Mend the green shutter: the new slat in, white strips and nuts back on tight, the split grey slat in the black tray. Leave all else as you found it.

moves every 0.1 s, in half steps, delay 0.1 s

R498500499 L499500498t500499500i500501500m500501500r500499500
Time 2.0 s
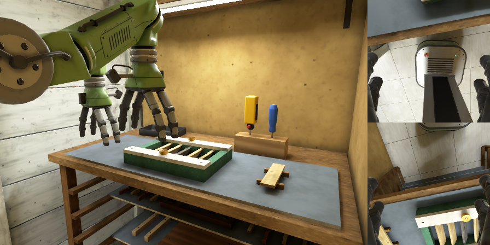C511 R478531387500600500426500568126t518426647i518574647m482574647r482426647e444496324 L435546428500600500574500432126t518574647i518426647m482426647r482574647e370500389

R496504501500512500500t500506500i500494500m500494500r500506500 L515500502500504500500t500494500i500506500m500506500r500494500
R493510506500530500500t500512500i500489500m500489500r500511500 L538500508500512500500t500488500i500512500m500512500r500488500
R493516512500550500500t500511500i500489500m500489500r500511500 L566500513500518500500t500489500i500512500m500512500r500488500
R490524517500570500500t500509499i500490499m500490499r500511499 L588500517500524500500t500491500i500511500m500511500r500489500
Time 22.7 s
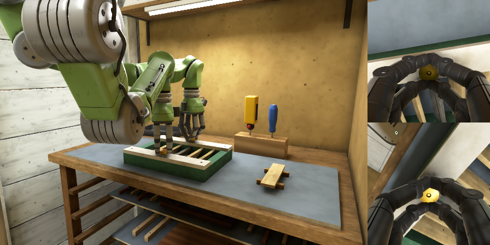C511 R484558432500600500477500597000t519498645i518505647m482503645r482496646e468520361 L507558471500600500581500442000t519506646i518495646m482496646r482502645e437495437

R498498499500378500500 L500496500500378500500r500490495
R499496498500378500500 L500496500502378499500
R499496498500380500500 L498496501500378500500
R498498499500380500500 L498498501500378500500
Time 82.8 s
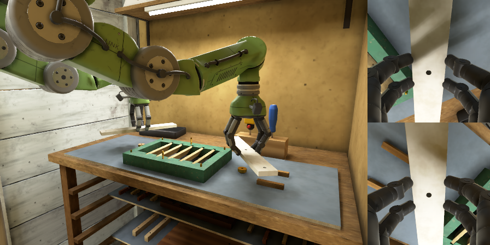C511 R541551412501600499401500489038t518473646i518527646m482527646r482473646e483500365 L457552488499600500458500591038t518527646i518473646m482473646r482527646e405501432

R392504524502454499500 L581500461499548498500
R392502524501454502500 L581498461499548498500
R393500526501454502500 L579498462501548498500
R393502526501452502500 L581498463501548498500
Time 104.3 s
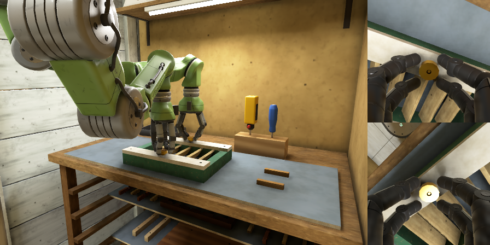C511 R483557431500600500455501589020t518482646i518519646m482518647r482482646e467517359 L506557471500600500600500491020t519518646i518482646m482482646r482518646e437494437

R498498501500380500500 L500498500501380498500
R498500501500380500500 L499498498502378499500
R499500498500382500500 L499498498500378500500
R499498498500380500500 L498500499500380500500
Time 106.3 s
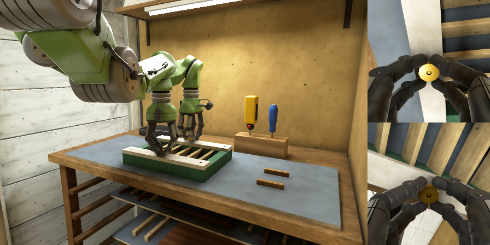C511 R483558431500600499599500487004t518491647i518511646m482508647r482491647e467500356 L506558471500600500438500421002t519508647i518490647m482490647r482511646e438505437

Ri500496500r500505500 Li500505500m500505500r500495500
R498500499500528500500i500495500 L498500499500526500500r500495500
R498500499499574498500i500495500 L498500499500574500500i500503499m500502499r500499500
R499500498499608498500t500505498i500496498m500492497r500506497 L498500499500610500500t500494497i500509496m500507497r500494497
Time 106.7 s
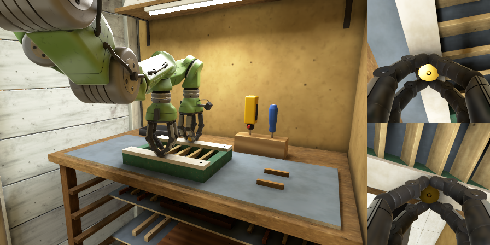C511 R483558431500600499596500472000t519494648i518508647m482507648r482494648e467501356 L506558471500600500428500431000t519506647i518492648m482494647r482508647e438505437

R499500498500620500500t500507497i500493496m500489495r500509496 L498500499500620500500t500491496i500513494m500511495r500490495
R498500499502622499500t500509496i500491495m500486494r500512495 L498498499500620500500t499489495i500517492m500514493r500486493
R498500499499622498500t500510495i500489495m500485493r500514494 L498498499500622500500
R498498499499620498500m500488494 L498498499500622500500
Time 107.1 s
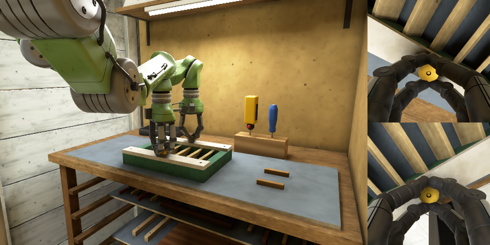C511 R483558431500600500540500408000t519495647i518507646m482504647r482497646e467505356 L506558471500600500401500512000t519502646i518494647m482496646r482507646e437504437

R498498501500622500500t499509496i500490496m500490495r500510495 L498498499500622500500
R499498498500622500500m500489495 L498498499501620502500
R499498498500620500500m500489495 L498498499501620502500
R498498499499620498500t499507497i500493497m500491496r500508496 L498498499500622500500
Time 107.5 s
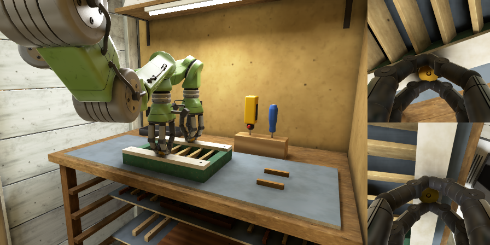C511 R483558431500600500453500412000t519496646i518505646m482503647r482498646e467509357 L506558471500600500448500585000t519501646i518495647m482498645r482505646e437502437

R498498499499622498500t499506497 L498498499500622500500m500510495
R498498499500622500500m500492496r500507496 L498498499500622500500
R499498498500622500500 L498498499500622500500e500482500
R498498499500622500500 L498498501500622500500
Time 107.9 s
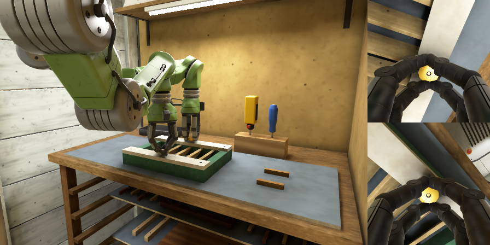C511 R483558431500600500402500482000t519496646i518505646m482503647r482497646e467513358 L506558471500600500535500594000t519501646i518495647m482498645r482505645e437500437

R498500499500620500500t499507497i500492496m500490495r500509496 L498498499500620500500
R498498499500620500500 L498498499500620500500
R498498499500620500500 L498498501500622500500
R498498499500622500500 L498498499500622500500
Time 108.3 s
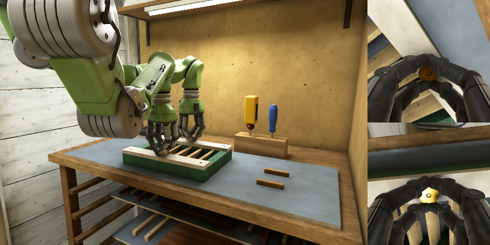C511 R483558431500600500425500566000t519496647i518505646m482503646r482497646e467517359 L506558471499600500595501532000t519501646i518495647m482498645r482505645e437496437

R498498499500622500500 L498498499499622498500
R498498499500620500500 L498498499499622498500
R496498499500620500500 L498498499500620500500
R496498499500622500500 L499498498501620502500
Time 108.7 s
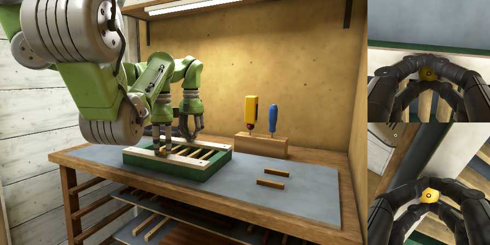C511 R483558431500600500505500600000t519496646i518505646m482503646r482497646e467520360 L506558471500600501583500445000t519501646i518495647m482498645r482505645e437494437

R498498499500622500500t499506497i500493497m500491496r500508496 L499498498498622501500e505474503
R498498501500620500500t499504498i500495498m500493497r500506497 L498496501498622501500t499495497i500512494m500508496r500491496
R498498501500620500500t499497499i500502499m500502498r500497499 L498496501500622500500t499504500i500503497m500499499r500500499
R498496501500594500500t499489500i500510501m500511500r500488501 L498496499500594500500t499513501i500491499m500488501r500509501
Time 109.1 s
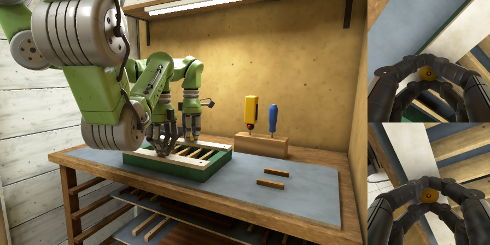C511 R483558431500600500581500558000t519496647i518506646m482503647r482497646e468523361 L506558471500600500509500400000t519501645i518495647m482498645r482506646e437490437

R498496499500546500500t499487500i500512501m500514500r500485501 L498496499500546500500t499516501i500487500m500485501r500512501
R498498499500512500500t499488500i500513501m500514501r500485501 L498496499500512500500t500515501i500486501m500484502r500512501
R498500499t500494500i500507500m500508500r500489500 Lt500509500i500492500m500487501
Rt500499500i500502500m500503500r500496500 Lt500502500i500497500m500496500r500502500
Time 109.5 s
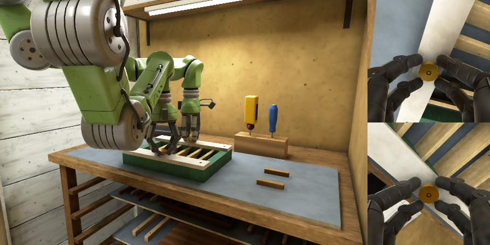C511 R483558431500600500596500530019t518482646i518518646m482517646r482483646e468523361 L506558471500600500477500403020t518518646i518483647m482483646r482517647e437488437

R498498501499472498500r500501500 L500498500500472500500t500499500m500501500
R498496499500426500500r500502500 L500496500500426500500i500501500
R499496498500392500500m500499500 L498494499500392500500
R499496498500380500500 L497496497502380499500
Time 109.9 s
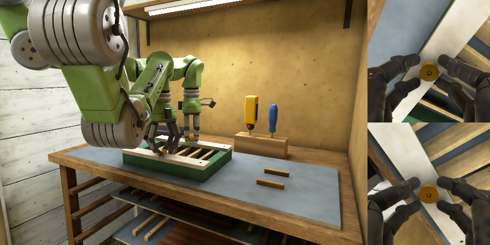C511 R483558431500600500579500561020t518482646i518518646m482519646r482482646e468522361 L507558471500600500513500401021t518519646i518482646m482481647r482518646e438489437

R498496499500378500500 L498496499502378499500
R498498499500380500500 L498498499499378498500
R498500499500380500500 L498498499499378498500
R498498499500378500500 L498500499500380500500
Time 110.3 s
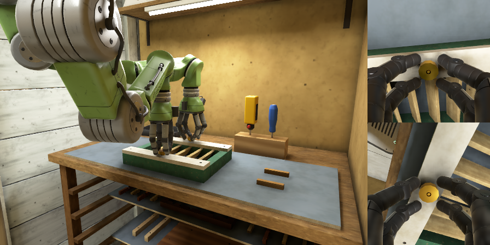C511 R483557431500600500502500600020t518482646i518518646m482518646r482482646e467519360 L506557471500600500586500449020t518518646i518482646m482482647r482518646e437493437

R498498501500378500500 L500498500500380500500
R499500498500380500500 L499498498502380499500
R499500498500380500500 L498498499502378499500
R498498499500380500500 L498498499500378500500
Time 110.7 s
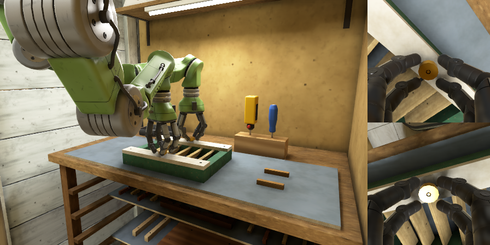C511 R483557431500600500423500563020t518482646i518518646m482518646r482482646e467516359 L507557471500600501594500535020t518518646i518482646m482482647r482518646e437496437

R498498499500378500500 L498498501500378500500
R498498499500380500500 L498500499500380500500
R500498500500380500500 L498500499500380500500
R500500500500380500500 L498498499500380500500
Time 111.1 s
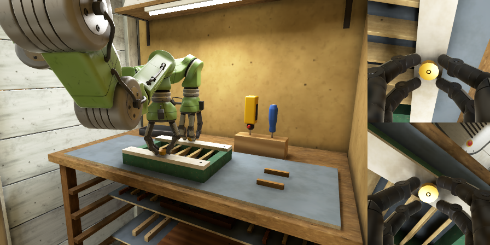C511 R483557431500600500402500479020t518482646i518518646m482518646r482482646e467513358 L506557471500600500531500595020t518518646i518482646m482482647r482518646e437499437

R498500499500380500500 L498498501502380499500
R498498499500380500500 L499498498501380498500
R498498499500378500500 L499498498499378498500
R498498499500378500500 L498500499500378500500
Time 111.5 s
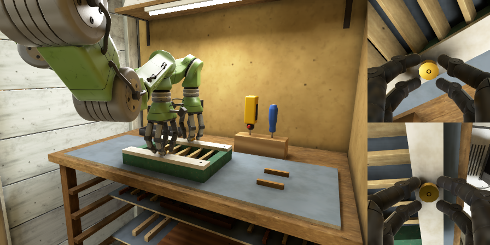C511 R483557431500600500456500410020t518482646i518518646m482518646r482482646e467509357 L507557471500600501445500584020t518518646i518482646m482482647r482518646e437501437

R498500499500380500500 L498500501500378500500
R499500498500380500500 L500498500499380498500
R500500500500378500500t500505500i500495500m500496500r500504500 L498500499499380498500t500496500i500504500m500505500r500495500
R498500499500380500500e499464496 L498500499500380500500e500508500
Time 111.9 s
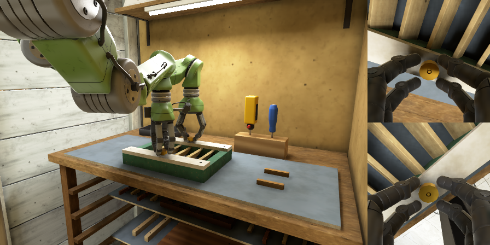C511 R483557431500600499543499410020t518482646i518518646m482518646r482482646e467505357 L507557471500600500400500509020t518518646i518482646m482482647r482518646e438503437

R498502499501380502500t500505500m500496500r500504500 L498500499500378500500t500496500i500504500m500505500r500495500
R498502499501380502500t500505500i500495500m500496500r500505500e499492498 L498500499500378500500t500496500i500504500m500505500r500495500e501504502
R498500499502406499500t500505500i500495500m500496500 L498502499500406500500t500496500i500504500m500505500r500495500
R498500499500452500500t500505500i500495500m500496500r500505500 L498500501500454500500t500496500i500504500m500505500r500495500
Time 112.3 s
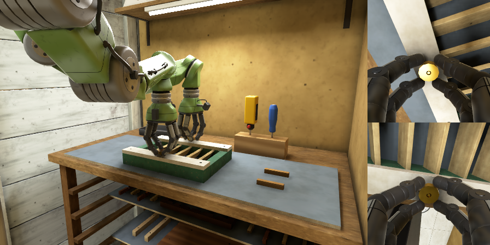C511 R483558431500600499597500475007t518489646i518512647m482513646r482487646e467500356 L506558471500600500430500429010t518513646i518487646m482488647r482512647e438505437

Rt500505500i500495500m500496500r500505500 Lt500496500i500504500m500505500r500495500
R500498500500500500500t500505500i500495500m500495500r500505500 Lt500496500i500504500m500505500r500495500
R499498498i500499500m500495500r500505500 L498500499502500499500t500501500i500505500m500504500r500495500
Ri500501500m500495500r500501500 Lt500501500i500505500m500501500
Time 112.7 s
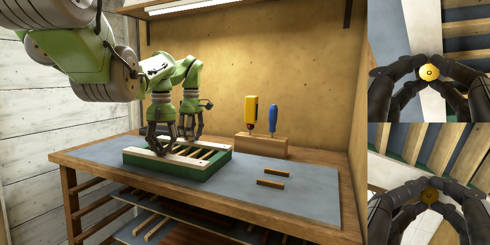C511 R483558431500600499599500487000t518494647i518508647m482509647r482491647e467500356 L506558471500600500438500421002t518509647i518491647m482493647r482508647e438505437

Rt500503498i500495498m500496498r500504498 L498500499500500500500t500498499i500502499m500503498r500496498
R498500499500528500500t500507497i500489496m500492496r500509496 L498500499500528500500t500493498i500505497m500508496r500492496
R498500499500574500500t500507496i500488495m500491495r500510495 L498500499500574500500t500490496i500510494m500513493r500487493
R499500498500608500500t500507497 L499498498500608500500t500491496i500512494m500515493r500486493
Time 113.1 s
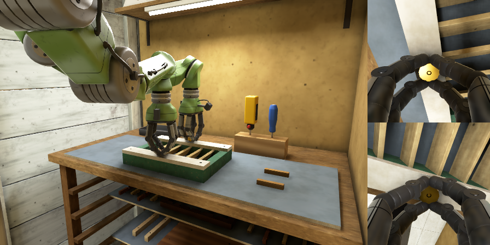C511 R483558431500600499596500472000t519495647i518506646m482507646r482494646e467500356 L506558471500600501427500431000t519507646i518493646m482495646r482506647e438505437

R498498499499620498500t499507497i500491496m500492496r500508496 L499496498500620500500
R498498499499622498500t499507497i500490496m500491496r500509496 L499496498500622500500
R498498499502622499500t499508496i500489495m500490495r500510495 L498496499500622500500m500510495
R498498499502620499500i500488494r500510495 L498496499500622500500
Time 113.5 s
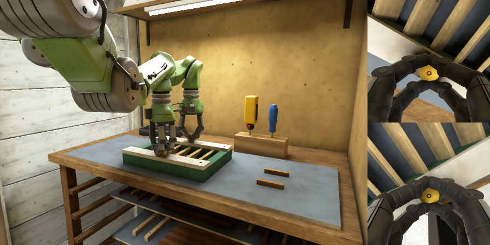C511 R483558431500600500539500408000t519497646i518504646m482505645r482496645e467504357 L507558471500600500401500513000t519504645i518495645m482498645r482504646e437504437

R498498499500620500500m500490495 L498496499500620500500
R498498499498622501500 L498496499501620502500
R498498499499622498500 L498496499501622502500
R498498499499620498500 L498496499500622500500
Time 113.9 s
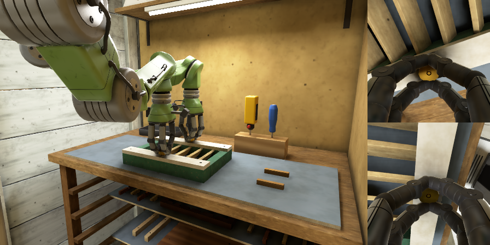C511 R483558431500600500452500412000t519497646i518503645m482505645r482497645e467509357 L507558471500600500448499585000t519504645i518495645m482498645r482504646e437503437

R498498499500620500500 L498496499500620500500
R498498499500622500500 L498496499500622500500
R498498499500622500500 L498496501500622500500
R498498499500620500500 L498496501500620500500
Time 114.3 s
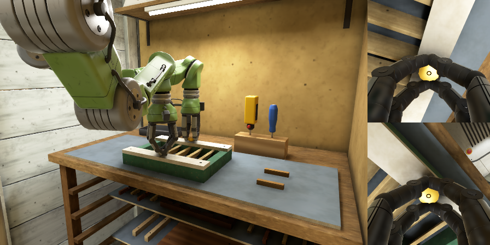C511 R483558431500600500402500483000t519496646i518503646m482505645r482497645e467513358 L507558471500600500535500594000t519504645i518494645m482498645r482504646e437501437

R498498499500620500500 L498496501500620500500
R498498499500622500500 L498496501500622500500
R498498499500622500500 L498496501500622500500
R498498499500622500500 L498496501502622499500
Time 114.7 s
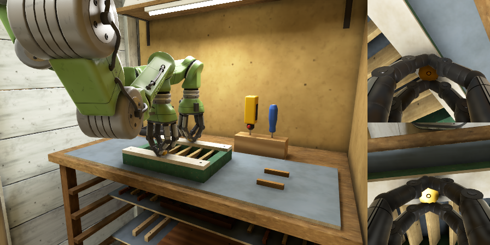C511 R483558431500600500425500566000t519497646i518503645m482505645r482497645e467517359 L506559471500600500595500531000t519504645i518494645m482498645r482504646e437499437

R498498499500620500500 L498496501502622499500
R498498499500620500500 L498496501500622500500e502466501
R498498499500620500500 L500496500500620500500
R498498499499622498500 L500498500500622500500
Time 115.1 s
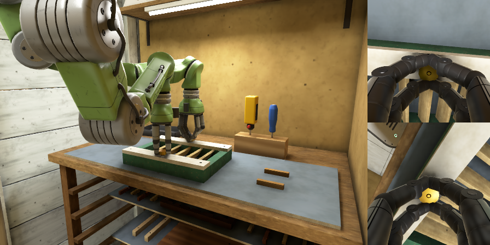C511 R483558431500600500505500600000t519497646i518503645m482505645r482497645e467520360 L506558471499600500584500445000t519504645i518495645m482498645r482504646e437495437

R498498499499622498500 L499496498500622500500
R498498499500620500500t499506497i500491495m500492496r500508496 L499496498500620500500t499497499i500508496m500508496r500490495
R498496499500622500500t499498499i500500498m500500499r500499499 L499496498500622500500t499504500i500500499m500499499r500499498
R498496499500594500500t499488501i500511501m500510501r500489501 L499496498500594500500t499512502i500491501m500488501r500510500
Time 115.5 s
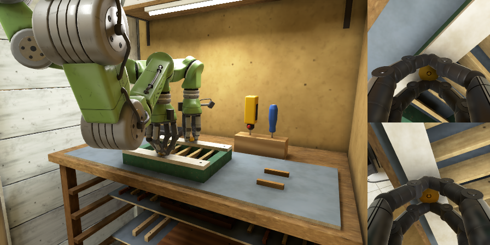C511 R483558431500600499581500558000t519497646i518503645m482505645r482497645e468523361 L506559471499600500509500400000t519504645i518495645m482498645r482504646e437491437

R498496499500546500500t499486501i500514502m500512502r500486502 L499496498500546500500t499513502i500488502m500484502r500514501
Rt500486501i500515502m500513502r500485502 Lt500512502i500487502m500484502r500514501
Rt500494500m500507501r500488501 L498498499i500493501m500487502
Rt500499500i500503500m500502500r500496500 Lt500502500i500498500m500496500r500503500
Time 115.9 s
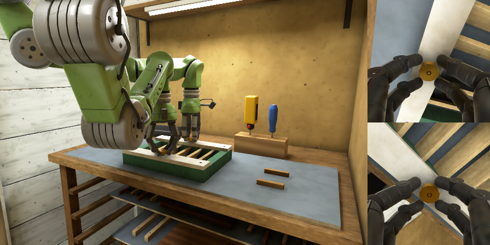C511 R483558431500600499596500530019t518482647i518517647m482517647r482483647e468523361 L507558471500600501477501403019t518518647i518483647m482483646r482518646e437489437

R500498500500474500500r500501500 L498498499500474500500t500499500m500501500r500499500
R500496500500428500500r500502500 L498498499499428498500
R499496498500394500500i500499500 L498496499499394498500r500499500
R498496499500382500500 L498496499500382500500
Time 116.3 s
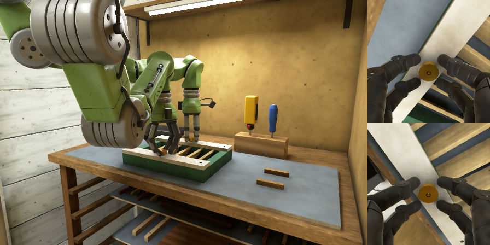C511 R483558431500600499580501560021t518482647i518519647m482518647r482481647e468522361 L507558471500600500512500401020t518518647i518482647m482481647r482518646e437490437

R498496499502382499500 L498496499500382500500
R498498499500382500500 L498498499500382500500
R499500498500382500500 L498498499500382500500
R499500498500382500500 L498498501502382499500
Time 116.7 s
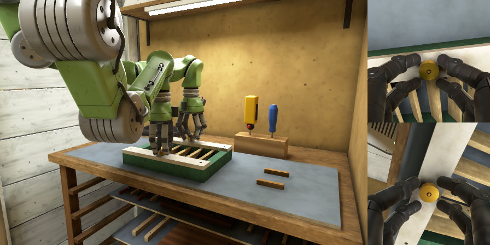C511 R483557431500600499504501600020t518482647i518518647m482518647r482481647e467519360 L506558471500600500584500446020t518518647i518482647m482482647r482518646e437493437

R498498499500382500500 L498498499502382499500
R498498499500382500500 L499498498500382500500
R498500499500382500500 L499498498500382500500
R500500500500382500500 L498500501502382499500
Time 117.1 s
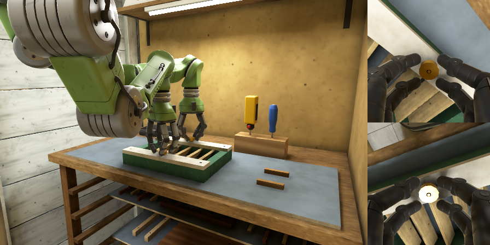C511 R483557431500600500426500567020t518482647i518518647m482518647r482481647e467516359 L507557471500600500595500530020t518518647i518482647m482482647r482518646e437496437

R498498501500382500500 L498500499502382499500
R498498499500382500500 L499498498499382498500
R498500499500382500500 L498498499499382498500
R499500498500382500500 L498500499500382500500
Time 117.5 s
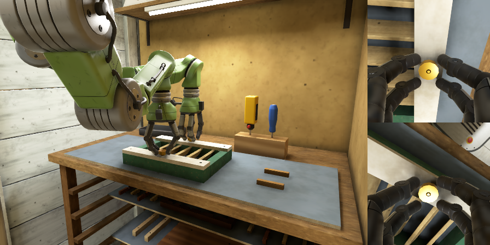C511 R483557431500600500401500485020t518482647i518518647m482518647r482481647e467513358 L507558471500600500538500592020t518518647i518482647m482482647r482518646e437499437

R499498498500382500500 L498500501500382500500
R498498501500382500500 L500498500500382500500
R498500499500382500500 L498498499500382500500
R498500499500382500500 L498498499500382500500
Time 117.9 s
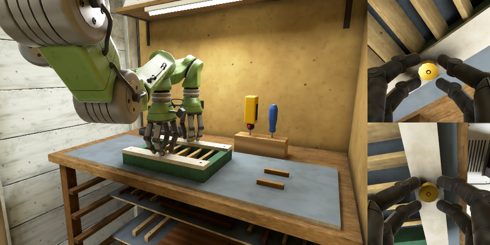C511 R483558431500600500448500414020t518482647i518518647m482518647r482481647e467510358 L507558471500600500453500588020t518518647i518482647m482482647r482518646e437501437

R498498499500384500500e498458494 L498498499500382500500e502506501
R499500498500382500500 L498500499502382499500
R499500498500382500500t500505500i500495500m500494500r500505500 L498500499501382498500t500495500i500505500m500505500r500495500
R498502499501382502500 L498502499499380498500
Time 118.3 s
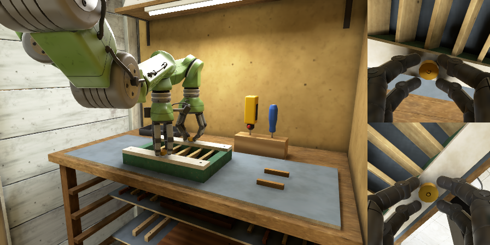C511 R483558431500600499532499405020t518482647i518518647m482518647r482482647e467503357 L506558471499600501402499520020t518518647i518482647m482482647r482518646e438503437

R498502501501382502500t500505500i500495500r500505500 L500500500499380498500t500494500i500505500m500505500
R500502500502382499500t500505500i500494500m500494500r500505500 L500502500500382500500t500494500i500506500m500505500r500495500
R498500499502408499500t500505500i500495500m500494500r500505500e499498498 L498502499500408500500t500495500i500506500m500505500r500495500
R498500499500456500500t500505500i500494500m500494500r500505500 L498498499500456500500t500494500i500506500m500505500r500495500
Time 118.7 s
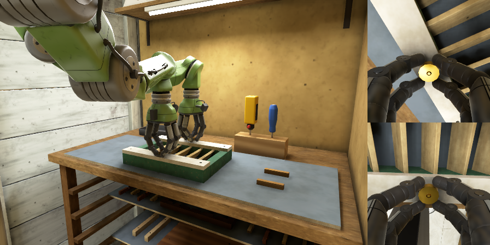C511 R483558431500600500593500463006t518489647i518512647m482511647r482488647e467500356 L507559471500600500421500439006t518510647i518489647m482488647r482512647e438504437

R498500499500488500500t500505500i500494500m500494500r500505500 L498498499500488500500t500495500i500506500m500505500r500495500
Rt500505500i500494500r500505500 Lm500506500r500495500
Rt500502499i500497498m500497498r500502499 Lt500497499i500503499m500503499r500498499
R499498498500526500500t500506497i500491496m500490496r500508497 L498498499500528500500t500493497i500509496m500508497r500492497e498492501
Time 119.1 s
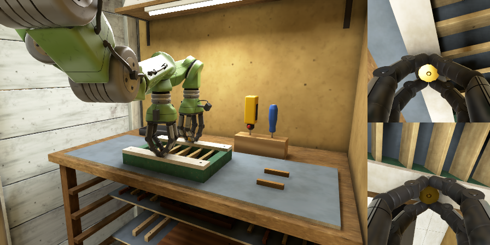C511 R483558431500600500596500473000t518493647i518508648m482507648r482492647e467500356 L507558471500600500428500430000t519507648i518493648m482492648r482508647e438505437

R499500498500572500500t500510495i500486493m500485493r500513494 L498500499500574500500t500491496i500512494m500511495r500490495
R498500499500606500500i500486494 L498498499500608500500t500491496i500513494m500511495r500489495
R498498499500616500500t500510496i500486494m500485493r500513494 L498498499500620500500m500511495r500489495
R498498499499618498500t500510496m500485493r500514494 L498498499500620500500t499494497i500512494m500512494r500488495
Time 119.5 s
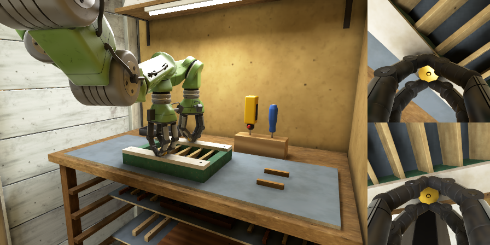C511 R483559431500600500567500426000t519496646i518503646m482504646r482495646e467502356 L507559471500600500402500481000t519502646i518495646m482494647r482507646e438504437

R498496499499618498500i500488494 L498498499500620500500t499493497i500513494m500513494r500486494
R498496501500618500500 L498498501500622500500
R498498501500618500500i500489495m500489494r500510495 L498496501500622500500i500512494m500510495r500489495
R498498501499616498500 L498498499500620500500t499495497i500510495m500507496r500491496
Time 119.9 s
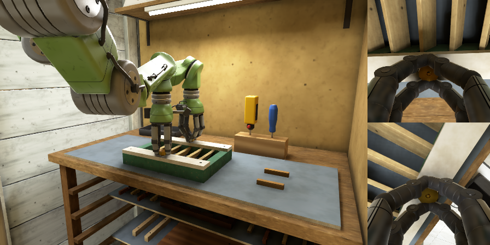C511 R483559431500600499486499401000t520496646i518503646m482503646r482496646e467506357 L507559471500600500424500565000t519502646i518495646m482497646r482505646e437503437

R498498501499616498500t499507497i500490495m500489495r500509496 L498498499500620500500t499496498i500510496m500507497r500492497
R500498500500618500500 L498496499500620500500m500508496r500491496
R499498498502618499500i500490495m500490495 L498498499500620500500t499495497i500512495m500509496r500490495
R499498498499616498500t499506497i500491496m500490495r500508496 L498498499500620500500t499495498i500510495m500508496r500491496
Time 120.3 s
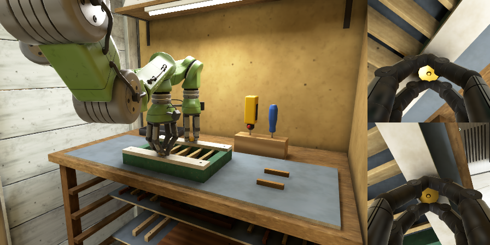C511 R483559431500600500415499447000t520496646i518503646m482504646r482496646e467510357 L506559471500600500503500600000t519502646i518496647m482497646r482505646e437501437

R499498498499618498500 L498498501500622500500
R499498498500618500500m500491496r500507497 L498498501500622500500
R499498498500616500500m500490495r500508496 L498496499502620499500
R499498498500616500500i500490495m500489495 L498498499502620499500t499492496i500515493m500511494r500487494
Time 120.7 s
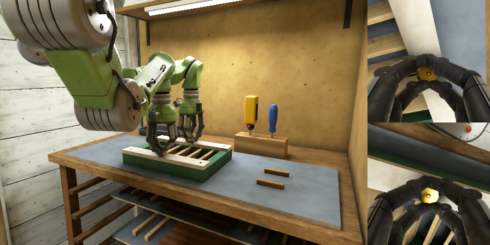C511 R483559431500600500405500530000t519496646i518503646m482504647r482497646e467513358 L506559471500600500580500560000t519501646i518495647m482497646r482506646e437500437

R498498499500618500500 L498498499500620500500t499494497i500513494m500509496r500489495
R498498499500618500500t499509496i500487494m500485493r500511495 L498496499500622500500t499493497i500514494r500488495
R499498498500618500500t499509496i500489495m500487494r500509496 L498496499500622500500t499493496i500515493m500510495r500488494
R499498496499618498500t499508496i500492496m500488495r500507497 L498498499500620500500t499495497i500513494m500508496r500489495
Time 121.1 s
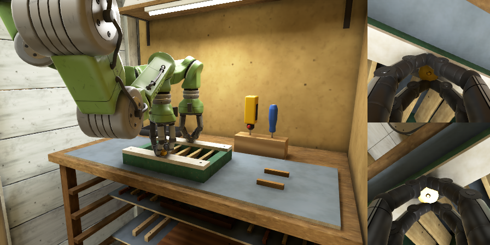C511 R483559432500600500461500592000t519494647i518502646m482506647r482498645e467517359 L506559471500600500597500475000t519501646i518493648m482498646r482507647e437498437

R498498499499618498500t499507497i500495497m500490495r500503498 L499498498500620500500t499494497i500515493
R498498499500592500500t499509496i500493497m500488494r500504498 L499498498500594500500t499499499i500511495m500503498r500491496
R498498499501546502500t499512495i500491496m500484493r500506497 L499498498500550500500i500513495m500503499r500489496
Li500514494r500490496
